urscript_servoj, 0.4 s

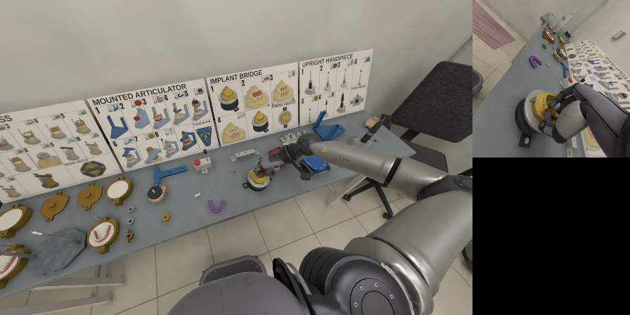R joints 105 81 57 113 123 45 117, 406 -199 67, 2 8 -100, 28 96 9, 4, tips 15 27 90, 15 51 92, 6 37 60, -8 34 53. Torso joints 754. Base. Head -14 54. Camera 121 -20 617, 57 -14 -81, -24 -97 0
servoj([1.8291, 1.4191, 0.9867, 1.9777, 2.1519, 0.7891, 2.0401])
rq_move(241)
set_thumb([0.015, 0.027, 0.090])
set_index([0.015, 0.051, 0.092])
set_middle([0.006, 0.037, 0.060])
set_ring([-0.008, 0.034, 0.053])
set_torso([0.754])
set_base([0.000, 0.000, 0.0000])
set_head([-0.2418, 0.9415])

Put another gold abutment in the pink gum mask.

servoj([1.8440, 1.4279, 0.9932, 1.9877, 2.1456, 0.8054, 2.0572])
rq_move(239)
set_thumb([0.015, 0.026, 0.090])
set_index([0.015, 0.052, 0.092])
set_middle([0.005, 0.037, 0.062])
set_ring([-0.008, 0.034, 0.055])
